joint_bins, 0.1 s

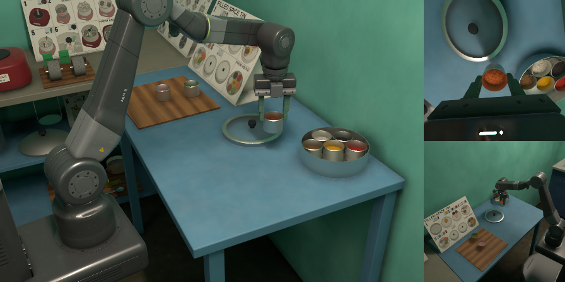R joints -3 38 67 0 75 -57, 624 -34 115, -1 0 -100, 87 -49 -1, 55. Torso joints 337. Base. Camera -105 -955 743, 42 74 -52, 86 -51 -4

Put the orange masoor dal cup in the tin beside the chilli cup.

135 134 119 128 131 119 105 128 128 128 128
